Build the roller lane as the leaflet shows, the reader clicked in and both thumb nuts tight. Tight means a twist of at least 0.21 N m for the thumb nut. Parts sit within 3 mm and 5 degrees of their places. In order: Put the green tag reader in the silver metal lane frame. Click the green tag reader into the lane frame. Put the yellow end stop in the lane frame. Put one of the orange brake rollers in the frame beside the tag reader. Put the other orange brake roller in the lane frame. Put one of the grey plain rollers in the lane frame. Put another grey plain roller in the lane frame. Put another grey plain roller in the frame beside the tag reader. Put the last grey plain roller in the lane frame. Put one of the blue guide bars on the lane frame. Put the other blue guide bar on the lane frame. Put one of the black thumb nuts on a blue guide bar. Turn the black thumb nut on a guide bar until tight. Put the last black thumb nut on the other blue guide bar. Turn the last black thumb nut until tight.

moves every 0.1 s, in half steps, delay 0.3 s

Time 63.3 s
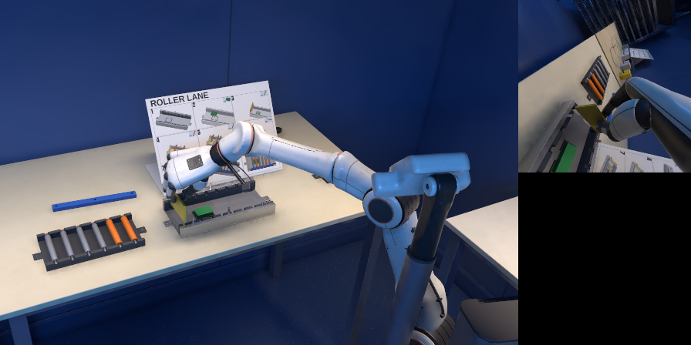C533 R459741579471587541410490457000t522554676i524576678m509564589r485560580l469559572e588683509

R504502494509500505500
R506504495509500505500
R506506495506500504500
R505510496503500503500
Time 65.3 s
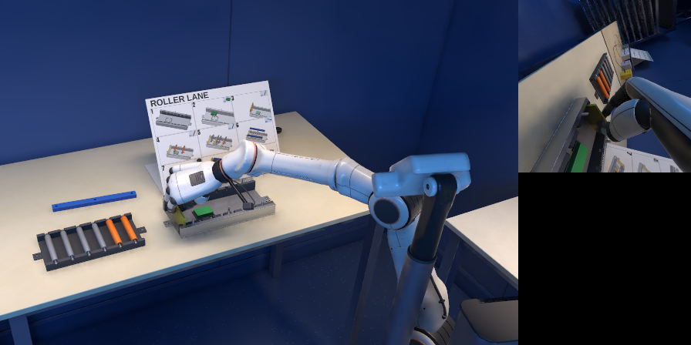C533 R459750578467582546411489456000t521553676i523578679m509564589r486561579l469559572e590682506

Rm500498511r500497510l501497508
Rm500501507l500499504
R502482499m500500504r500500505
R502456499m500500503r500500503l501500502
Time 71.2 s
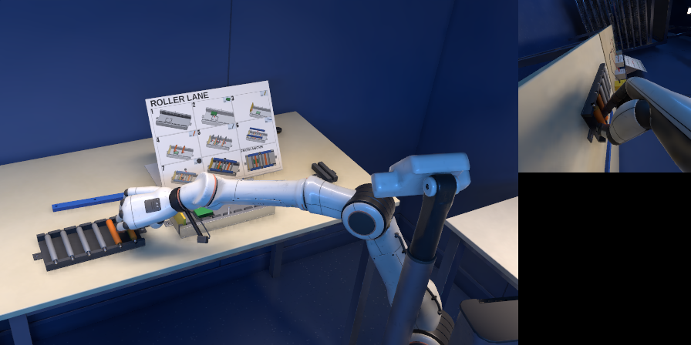C533 R428755561456573553414482453002t520549676i523582677m509562592r486558582l469559574e575688505

R539438520t500509497m500500499r500502499
R566464534
R584486546
R589496548
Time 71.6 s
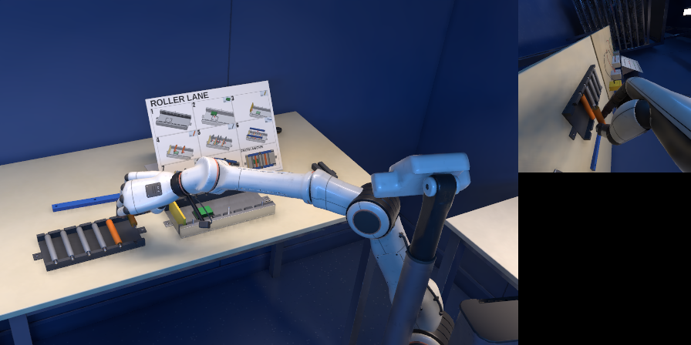C533 R430742562456573553414482453003t520548676i523582677m509564590r485560580l469560573e578686504

R593500551
R589500548
R591502547
R591502547
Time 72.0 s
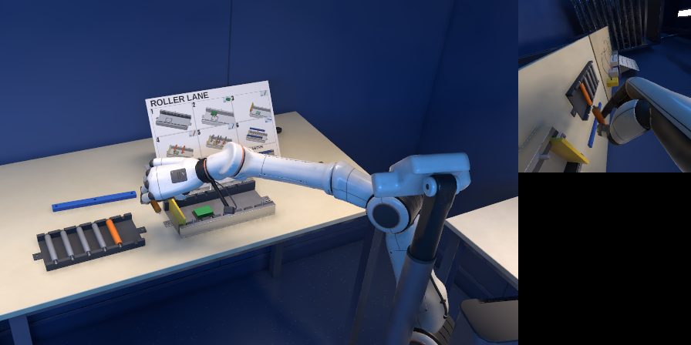C533 R446737571455572553414481453003t518548676i523582677m509564589r486561580l469560572e590681503

R586506545500500496500
R570516539
R552530529
R532542517
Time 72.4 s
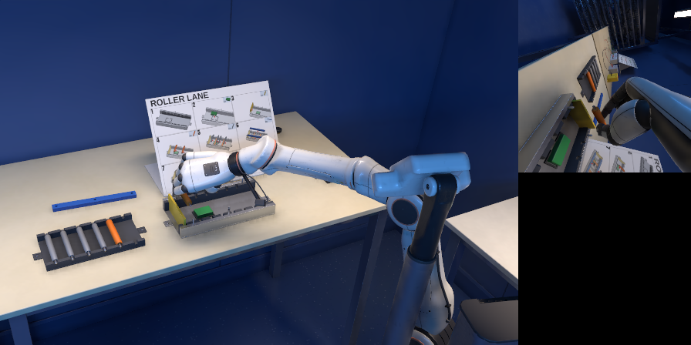C533 R466737581455572553414481453003t518548676i523582677m509564589r486561580l469560572e600678501

R513536505t500509498
R505520502
hold
hold
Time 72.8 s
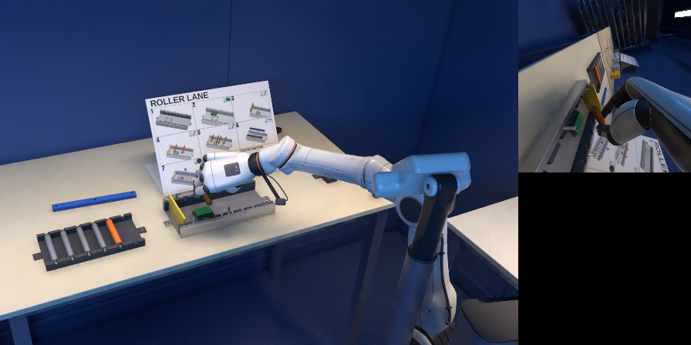C533 R477742587456573553414482452003t518548676i523582677m509564589r486561580l469560572e603677501

hold
R502510495495510502500
R503520492489520505500
R503520492493514503500
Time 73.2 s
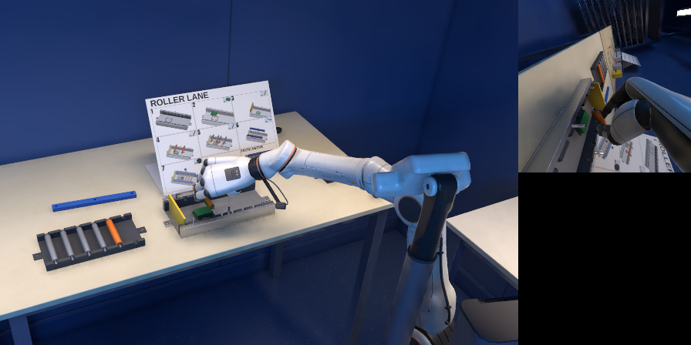C533 R478746588457573553414483453003t516549676i523582677m509564589r486561580l469560572e603677502

R502514495
R502510499
R502510499
R502508499
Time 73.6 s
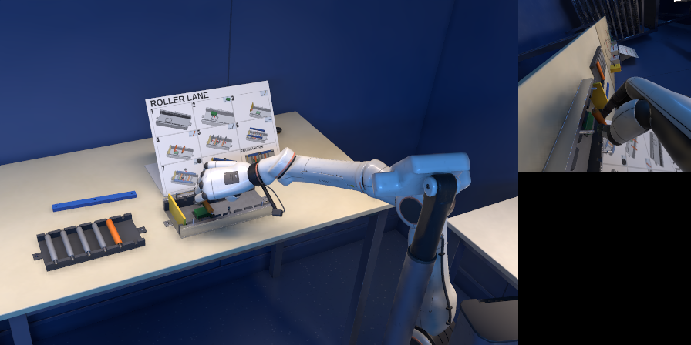C533 R478749587460575553410479462003t516549676i523582677m509564589r486561580l469560572e603677500

R502506499
R502506499
R502506499
R502506499
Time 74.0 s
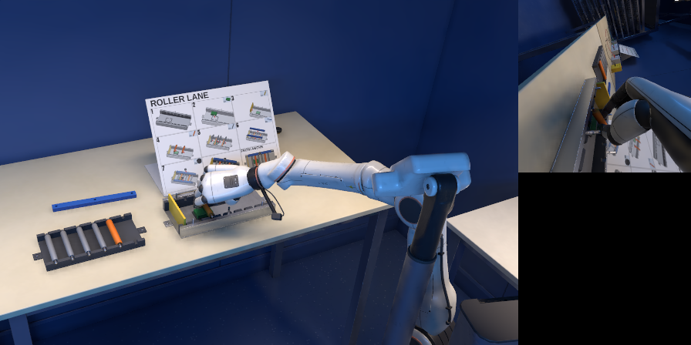C533 R478752587460575553410479462003t516549676i523582677m509564589r486561580l469560572e603677501

R502506499
hold
Rt503508498i501493498
Ri501492498
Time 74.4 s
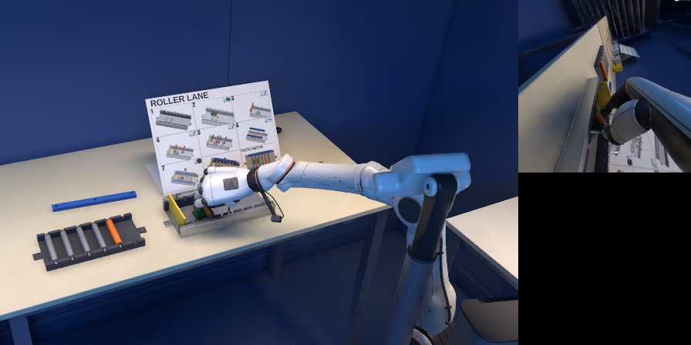C533 R478754587460575553410479461003t516549676i523582677m509564589r486561580l469560572e602677501

Rt503509498i501491497
Rt503507499i501493498
Rt501502499i500498499
Rt500499500i500501500
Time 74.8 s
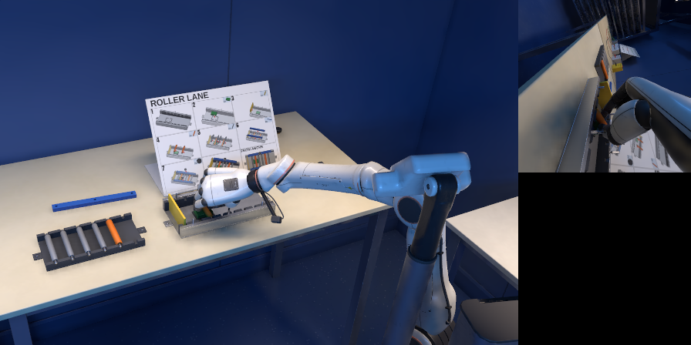C533 R478754587460575553410479462003t516549676i523582677m509564589r486561580l469560572e602677501

Rt500498500i500501500
R502500499t501498500i500502500
Rt501497500i500502500
hold
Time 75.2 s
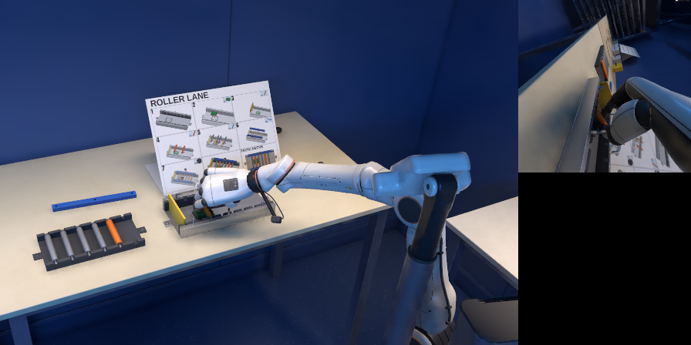C533 R478754587460575553410479462004t515549675i523583678m509564589r486561580l469560572e602677501

hold
Rt502497501
hold
R502498499t502496501
hold
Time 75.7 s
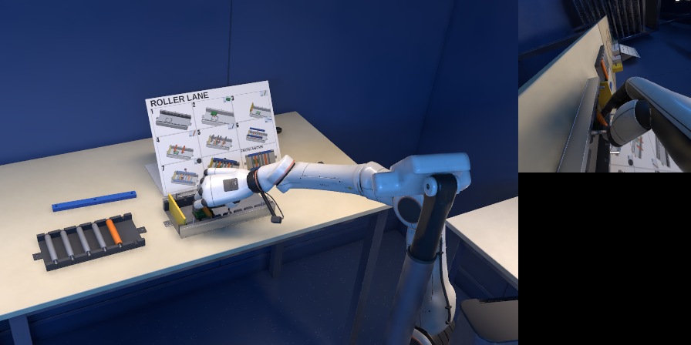C533 R478754587460575553410479461006t515547675i523585678m509564589r486561580l469560572e602677501

R502496499t502496501r501500500l499500500
R502494499
R504490498
R504488500r499500500l501500500
R503482501t501500500i499501500m500500503r499499502l501500502
R500458500t502501500i499502500m500499507l502496504
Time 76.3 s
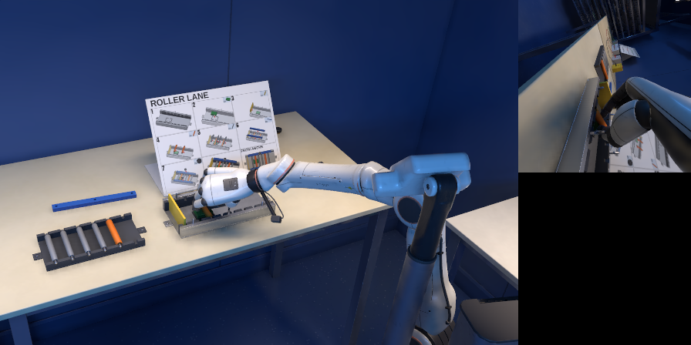C533 R478754587460575553410479461009t516545676i523585678m509564589r487561580l468560572e602677501

R497434497t503501500i499502500m500499505r500497508l501498504
R481426487t503501500i499502500m499499509r500498505l501498507
R461436476m499500506r500496506l501499506
R435460463502498499500m500501506r500497505l500500504
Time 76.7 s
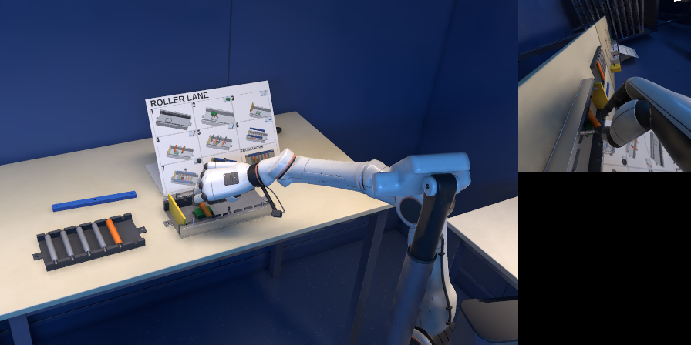C533 R478747587460575553410479461010t518544676i522587678m509563594r486560582l469557575e603677500

R418484454503496501500m500500503l500500502
R410498450503496501500t501500500m500500503r500500503l501500503
R407498449503494501500m500500503r500501502l501500502
R409496449503494503500m500500503r500501502l501500502
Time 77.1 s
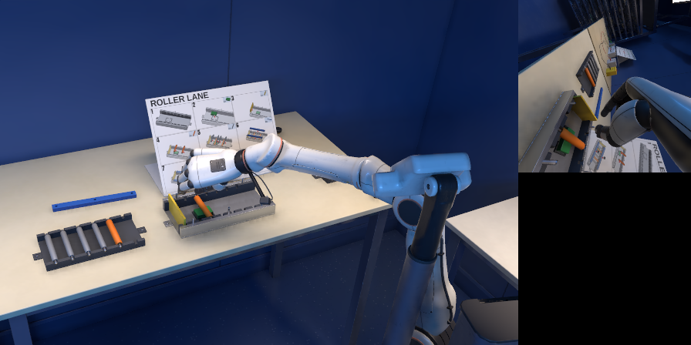C533 R469737582460575553410480461010t520544676i522589678m509562600r486556589l469556581e601677500

R409496449503496503500r500501502l500499501
R409498449503496503500
R409500449503494503500m499500501
R413504451503494503500i501500500
